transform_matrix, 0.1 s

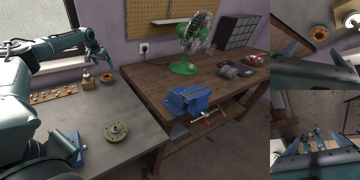R 351 -261 233, 1 0 -100, -37 -93 0, 110. L 563 584 145, 40 4 -92, -11 99 0, 110. Base. Camera 101 48 476, 66 44 -61, 55 -83 0
right matrix: 0.927 -0.374 0.006 0.351 -0.374 -0.927 0.000 -0.261 0.006 -0.002 -1.000 0.233; gripper: 0.110
left matrix: -0.910 -0.106 0.400 0.563 -0.096 0.994 0.044 0.584 -0.403 0.001 -0.915 0.145; gripper: 0.110
base: 0.000 0.000 0.000

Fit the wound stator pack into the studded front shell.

left matrix: -0.893 -0.181 0.413 0.579 -0.164 0.984 0.076 0.598 -0.420 0.000 -0.907 0.098
